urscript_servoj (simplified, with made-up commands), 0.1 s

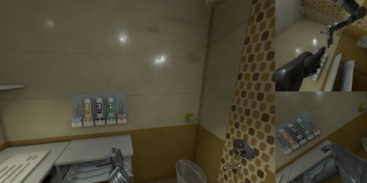R joints 8 18 -12 128 155 76 -67, 501 -272 1077, 88 23 -42, 25 -97 0, 96, tips 15 -9 124, 24 103 125, 6 103 126, -10 40 66, -21 39 60. L joints 12 44 -9 110 111 -55 -83, 433 161 1068, 50 -56 -66, 7 78 -62, 0, tips 69 -93 79, 22 -43 72, 5 -38 68, -11 -38 68, -29 -47 77. Torso joints 397. Base. Head -46 10. Camera 59 -67 1546, 68 -71 -18, -72 -69 0
right: servoj([0.1310, 0.3085, -0.2080, 2.2346, 2.7124, 1.3258, -1.1730])
right: rq_move(0)
right: set_thumb([0.015, -0.009, 0.124])
right: set_index([0.024, 0.103, 0.125])
right: set_middle([0.006, 0.103, 0.126])
right: set_ring([-0.010, 0.040, 0.066])
right: set_little([-0.021, 0.039, 0.060])
left: servoj([0.2078, 0.7625, -0.1493, 1.9277, 1.9341, -0.9564, -1.4572])
left: rq_move(255)
left: set_thumb([0.069, -0.093, 0.079])
left: set_index([0.022, -0.043, 0.072])
left: set_middle([0.005, -0.038, 0.068])
left: set_ring([-0.011, -0.038, 0.068])
left: set_little([-0.029, -0.047, 0.077])
set_torso([0.397])
set_base([0.000, 0.000, 0.0000])
set_head([-0.8055, 0.1780])

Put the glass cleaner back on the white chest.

right: servoj([0.1322, 0.3094, -0.2058, 2.2292, 2.7166, 1.3220, -1.1724])
right: set_ring([-0.010, 0.041, 0.066])
right: set_little([-0.022, 0.039, 0.059])
left: servoj([0.2142, 0.7624, -0.1549, 1.9265, 1.9273, -0.9554, -1.4561])
left: set_thumb([0.065, -0.096, 0.080])
left: set_index([0.023, -0.044, 0.068])
left: set_middle([0.005, -0.040, 0.062])
left: set_ring([-0.011, -0.039, 0.064])
left: set_little([-0.029, -0.046, 0.076])
set_base([0.004, -0.004, 0.0155])
